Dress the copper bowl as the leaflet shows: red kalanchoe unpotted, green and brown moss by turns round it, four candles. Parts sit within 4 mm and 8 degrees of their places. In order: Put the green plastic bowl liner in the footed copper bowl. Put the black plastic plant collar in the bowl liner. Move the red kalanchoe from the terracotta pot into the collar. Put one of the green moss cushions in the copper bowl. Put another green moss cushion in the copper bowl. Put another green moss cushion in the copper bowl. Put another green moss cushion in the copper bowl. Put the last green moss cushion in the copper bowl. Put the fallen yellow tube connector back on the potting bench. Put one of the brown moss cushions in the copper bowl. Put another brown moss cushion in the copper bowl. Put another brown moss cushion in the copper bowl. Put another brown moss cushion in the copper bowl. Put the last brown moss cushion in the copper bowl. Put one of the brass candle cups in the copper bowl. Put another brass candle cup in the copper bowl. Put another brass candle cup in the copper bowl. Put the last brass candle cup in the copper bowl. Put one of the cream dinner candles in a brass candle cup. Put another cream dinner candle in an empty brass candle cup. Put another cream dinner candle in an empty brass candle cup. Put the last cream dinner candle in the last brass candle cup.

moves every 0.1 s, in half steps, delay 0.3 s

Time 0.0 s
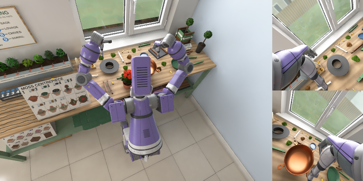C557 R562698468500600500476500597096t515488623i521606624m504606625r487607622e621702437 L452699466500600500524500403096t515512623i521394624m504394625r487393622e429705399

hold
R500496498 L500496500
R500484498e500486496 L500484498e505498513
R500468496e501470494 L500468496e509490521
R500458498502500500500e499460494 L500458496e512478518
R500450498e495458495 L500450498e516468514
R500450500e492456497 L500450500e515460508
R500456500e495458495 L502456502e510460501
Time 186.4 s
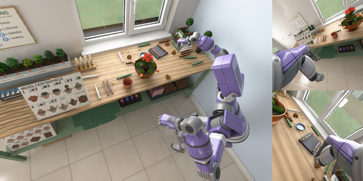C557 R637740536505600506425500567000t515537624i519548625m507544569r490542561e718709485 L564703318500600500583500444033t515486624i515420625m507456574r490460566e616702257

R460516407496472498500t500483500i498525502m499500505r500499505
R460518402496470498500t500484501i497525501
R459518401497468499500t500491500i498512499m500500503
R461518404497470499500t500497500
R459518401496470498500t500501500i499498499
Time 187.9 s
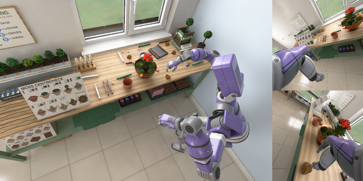C557 R608753465506600503400506497022t515521624i515573626m506543574r490540566e700716486 L564703318500600500583500444033t515486624i515420625m507456574r490460566e616702257

R473536420497482499500
R485552439497492499500
R500572460498504501500
R513590475499514503500
R520596483499520503500
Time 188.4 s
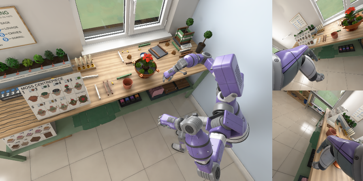C557 R598760441507600503404507472021t515522624i515573626m506543574r490540566e682721483 L564703318500600500583500444033t515486624i515420625m507456574r490460566e616702257

R523602488499522503500
R524602489499524503500e521546489
R526606488499524503500e520548487
R530602491499522503500
R536596496499520503500
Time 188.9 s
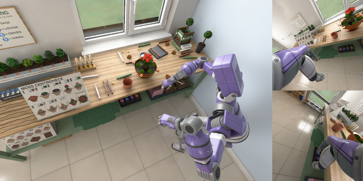C557 R601783433506600501401506484021t515522624i515573626m506543574r490540566e684733481 L564703318500600500583500444033t515486624i515420625m507456574r490460566e616702257

R549590502502520503500
R559582508501518502500
R567578509501514502500
R574578512501514502500e557516492
R575576514501514502500
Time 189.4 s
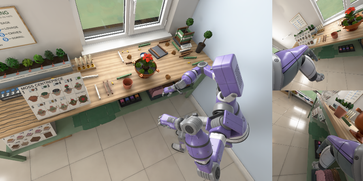C557 R611810432504600500400504505021t515522624i515573626m506543574r490540566e692746477 L564703318500600500583500444033t515486624i515420625m507456574r490460566e616702257

R576574516501514502500
R575574514501512502500
R575576514500512500500
R575576514500514500500
R575576514501514502500e538516481
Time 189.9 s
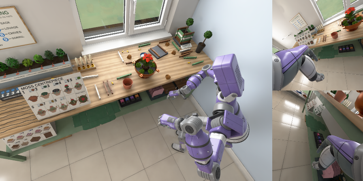C557 R630831435502600500402502519021t515522624i515573626m506543574r490540566e707751474 L564703318500600500583500444033t515486624i515420625m507456574r490460566e616702257

R574574512501514502500
R577576513501514502500
R575576514501514502500
R571570514501512502500
R559558510500510500500
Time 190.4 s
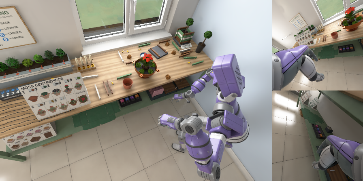C557 R651852439501600500405501531021t515522624i515573626m506543574r490540566e719756469 L564703318500600500583500444033t515486624i515420625m507456574r490460566e616702257

R546544509500508500500
R524524504e504508491
R510508501500502500500
hold
hold
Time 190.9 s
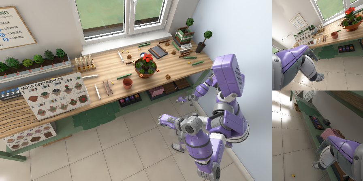C557 R668869442500600500409500541021t515522624i515573626m506543574r490540566e726761461 L564703318500600500583500444033t515486624i515420625m507456574r490460566e616702257

hold
R500504500 L500504500
R500512500e511514491 L500512500e498512501
R501518497e519524485 L500520500e495524503
R502526499e519530485 L500526500e495530503
R500532500e515536486 L498532501e497534502
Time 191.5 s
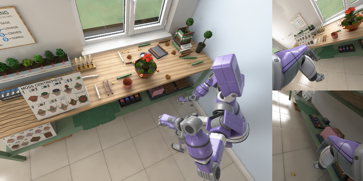C557 R669870442500600500409500541021t515522624i515573626m506543574r490540566e726762461 L564703318500600500583500444033t515486624i515420625m507456574r490460566e617702257

R500538500e515542486 L498538501e497540502
R500544500e514546484 L499546498e497544499
R500552500e510550479 L499552498499500498500e502544496
R502552499e508550479 L500552500e506540494
R500544500e508544486 L501544502e503538498
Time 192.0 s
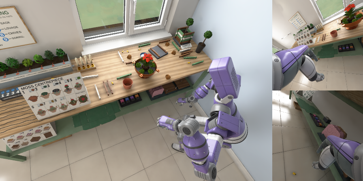C557 R669878442501600500409501541021t515522624i515573626m506543574r490540566e730771457 L564712319500600500583500444033t515486624i515420625m507456574r490460566e616711257

R501542502e507544489 L500542500e502540499
R500542500e505542490 L500542500e500542500
R501540497e505540492 L500540500e498540501
R500540500e505542492 L498542501e500540500
R500542500e505544490 L498542501e502540499
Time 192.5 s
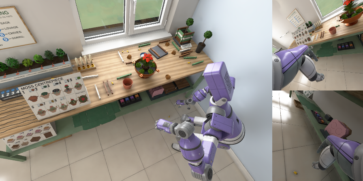C557 R670891442500600500409500541021t515522624i515573626m506543574r490540566e733784452 L564725319500600499583499444033t515486624i515420625m507456574r490460566e616722256

R500542500499500498500e506542491 L500542500e500542500
R500542500e504544491 L499542498e500542500
R500542500e505542492 L500542500e500540500
R500540500e505542492 L500540500e498540501
R500538500e504540495 L500538500e498540501
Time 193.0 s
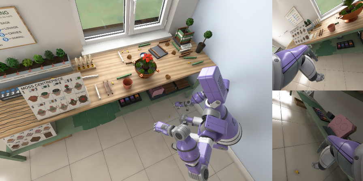C557 R670903442501600499409501541021t515522624i515573626m506543574r490540566e734795450 L564736319500600499583499444033t515486624i515420625m507456574r490460566e616733256

R500542500e504544491 L498542501e502538499
R500542500e504544491 L498544501e502538499
R500540500e503542493 L500542500e500540500
R498538501e503540493 L500536500e500538500
R500542500e504542491 L500540500e504536500
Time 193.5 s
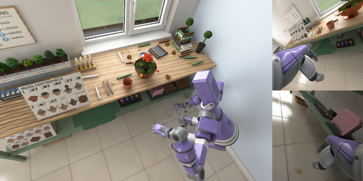C557 R670914442501600499409501541021t515522624i515573626m506543574r490540566e735807448 L563748319500600499583499444033t515486624i515420625m507456574r490460566e617744256

R500542500e503544493 L500542500e503540501
R500542500e505544492 L500542500e503540501
R498540501e504542491 L500540500e504538500
R497542499e501544487 L500542500e508536497
R498540501e501540487 L500540500e511532498
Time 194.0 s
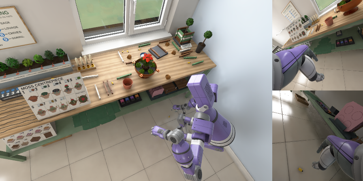C557 R670926442501600499409501541021t515522624i515573626m506543574r490540566e736818446 L563759319500600499583499444033t515486624i515420625m507456574r490460566e617755256

R500536500e504538491 L502536499e507532500
R498536501501500502500e504538488 L502536499e507534500
R498540501e502540485 L500540500e512532500
R500540500e501540483 L500540500e515528498
R498540501e502540480 L502538499e518526498
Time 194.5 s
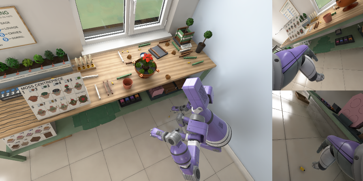C557 R669936442501600499409501541021t515522624i515573626m506543574r490540566e737829443 L564770319500600499583499444033t515486624i515420625m507456574r490460566e619764256

R498542501e500542474 L502540499501500502500e521526499
R500538500e500538474 L502538499e519524497
R500534500e500534474 L502534499e518520498
R498530501e501532476 L502530499e514516500
R500526500e501526478 L500524500e512514500
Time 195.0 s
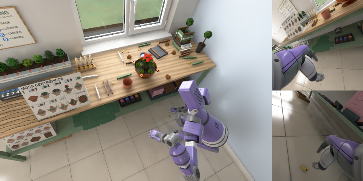C557 R669947442500600500409501541021t515522624i515573626m506543574r490540566e737840438 L564780319500600499583500444033t515486624i515420625m507456574r490460566e623772255

R500518500e501518478 L500516500e512504500
R502510499 L502510499e512498500
R500504500 L502506499e507496500
Le503496501
hold
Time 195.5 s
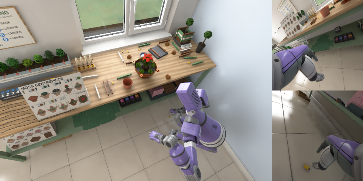C557 R669955442500600499409501541021t515522624i515573626m506543574r490540566e737848432 L564788318499600500583500444033t515486624i515420625m507456574r490460566e627775255

hold
R504524502501502502500
R507548503
R511564502502502499500
R514570503502504499500
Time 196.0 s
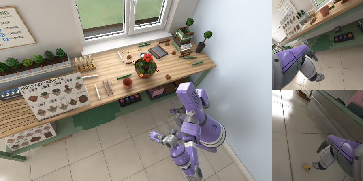C557 R669955442500600500409501541021t515522624i515573626m506543574r490540566e737848431 L564788318500600500583500444033t515486624i515420625m507456574r490460566e628775255

R513560499
R511546495500502500500
R504524500
hold
hold
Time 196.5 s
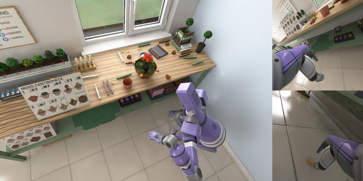C557 R672971443500600500410500544021t515522624i515573626m506543574r490540566e723860411 L564788318500600500583500444033t515486624i515420625m507456574r490460566e628775255

hold
R500502500i500498499
R500508500t500504500i500494499m500500499r500500499
R500510500t500502501i500497500m500501500r500500501
R500512500t500502500i500498500m500500499r500499500
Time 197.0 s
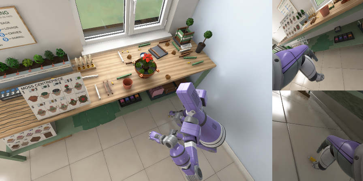C557 R672974443500600501410499544021t515522624i515573626m506543574r490540566e719862408 L564788318500600500583500444033t515486624i515420625m507456574r490460566e628775255

R500512500m500500501r500500501
R500510500t500501500
R498512501
R500512500
R500512500
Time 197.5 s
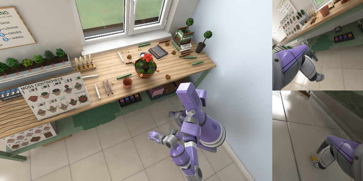C557 R672977443500600501410499544017t515524624i515569625m506544574r490540566e716863408 L564788318500600500583500444033t515486624i515420625m507456574r490460566e628775255

R500512500
R500512500
R500512500
R500510500
R501510502
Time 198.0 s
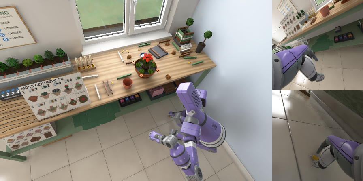C557 R672980443500600501410499544016t515525625i515569625m506543575r490540567e711865408 L564788318500600500583500444033t515486624i515420625m507456574r490460566e628775255

R500512500
R502512499
R500500500
hold
hold
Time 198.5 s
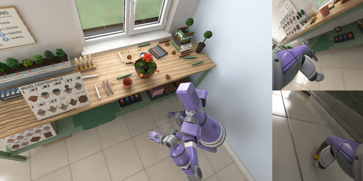C557 R672983443499600501410499544016t515525625i515569625m506543575r490540567e707867410 L564788318500600500583500444033t515486624i515420625m507456574r490460566e628775255

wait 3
Rt500501499i500501500
R499500498t500506500i500497500
Rt500505500
hold
Rt500504500i500496500
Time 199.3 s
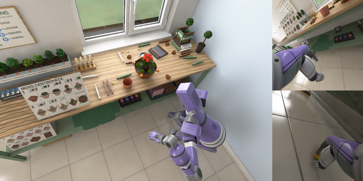C557 R672983443500600501410500544016t515525624i516570625m506543575r490540567e707867410 L564788318500600500583500444033t515486624i515420625m507456574r490460566e628775255

Rt500504500i500496500
Rt500505500i500495500
Rt500506500i500495500
Rt500507499i500495500
Rt500508499i500495500
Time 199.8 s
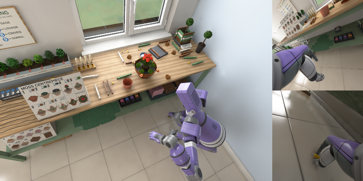C557 R672983443500600501410500544008t515530625i516564625m506543575r490540567e707867409 L564788318500600500583500444033t515486624i515420625m507456574r490460566e628775255

R498502501500500500500t500509499i500495500
Rt500503499i500498499
Rt501507498i501494498m500500498r500500498
Rt501511496i502490496m500500497r500500497
Rt501512496i502489496
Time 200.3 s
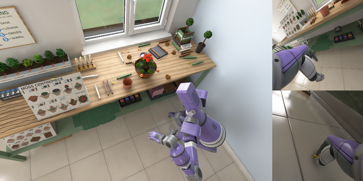C557 R672983443500600500410500544002t515534625i516559626m506543575r490540567e707867409 L564788318500600500583500444033t515486624i515420625m507456574r490460566e628775255

Rt501512496m500500497r500500497
Rm500500497r500500497
Rm500500497
Rm500500497r500500497
hold
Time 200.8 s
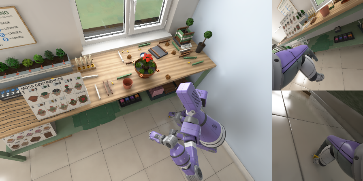C557 R672983443500600500410500544001t515534625i516558625m506544571r490540563e707867409 L564788318500600500583500444033t515486624i515420625m507456574r490460566e628775255

R499496503m500500497r500501497
R499488503
R501480502498500501500m500500497r500501498
R500476500
R498466501m500500497r500501498
R493446500
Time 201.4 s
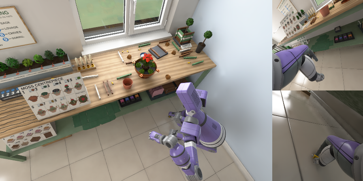C557 R672982443500600500410500544001t515535625i516558625m506544566r490541558e709866409 L564788318500600500583500444033t515486624i515420625m507456574r490460566e628775255

R488426503
R484414501501500502500
R485420495
R490438495498500501500
R494460499
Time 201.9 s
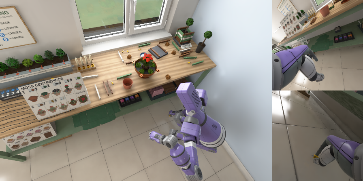C557 R671969444500600500410500544001t515535625i516558625m506544563r490542556e726858414 L564788318500600500583500444033t515486624i515420625m507456574r490460566e628775255

hold
hold
hold
hold
R500498500
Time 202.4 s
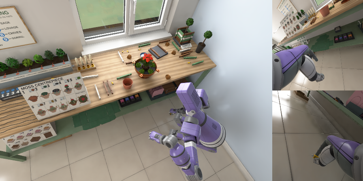C557 R669955443500600500410500544001t515535625i516558625m506544563r490542556e737848431 L564788318500600500583500444033t515486624i515420625m507456574r490460566e628775255

R500496500 L500496500
R500490500e502492499 L500490500e503488501
R502484499e505486492 L500482500e506478501
R502476499e506480491 L502476499e503474501
R500468500t502512497i501490497m500501500r500501500e508474495 L502468499e500470500
R498460501e510468496 L500460500e498464501
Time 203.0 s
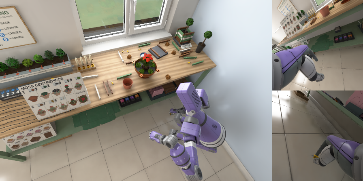C557 R669954443500600500410500544001t515535625i516558625m506544563r490542556e737848431 L564787318500600500583500444033t515486624i515420625m507456574r490460566e628774255

R498452501e512462500 L500450500e496462500
R498450501e512460500 L502448499e493462500
R498448501e512458500 L503448501e497458499
R498454501e508462497 L502454499e499458498
R500460500e505464497 L500460500501500502500e501462497
